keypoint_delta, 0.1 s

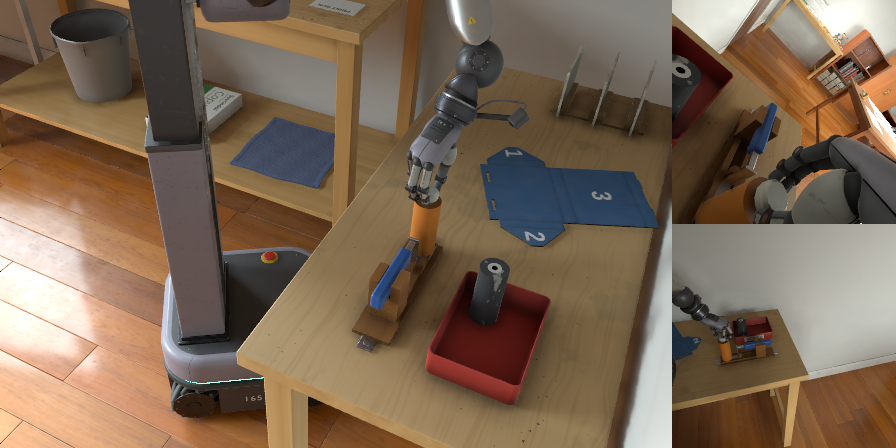R 159 639 811, 0 100 0, -71 0 -70, 22, tips 12 21 104, 20 56 105, 5 56 105, -8 36 46. Base. Camera 773, 2 66 75, 100 -3 0

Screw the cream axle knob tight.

R500500500502500506499500496t500498500i500502500m500502500r500500500 B500500500
